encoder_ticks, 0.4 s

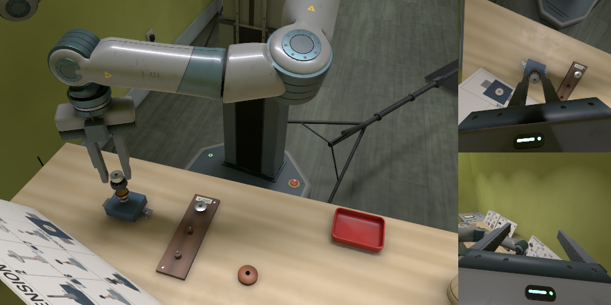R joints 49 35 4 144 -107 81 24, 520 -172 1388, 69 72 -7, 72 -69 0, 128. L joints 68 14 -76 86 68 -96 105, 627 15 913, 0 0 -100, -60 80 0, 33. Torso joints 786. Camera 989 467 1463, -64 -34 -69, -45 89 -2
2610,2450,2097,3689,826,2973,2322,128,2822,2210,1183,3023,2816,954,3238,33,786

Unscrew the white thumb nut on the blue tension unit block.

2612,2450,2097,3689,826,2974,2323,128,2866,2219,1116,3023,2866,1004,2616,33,785
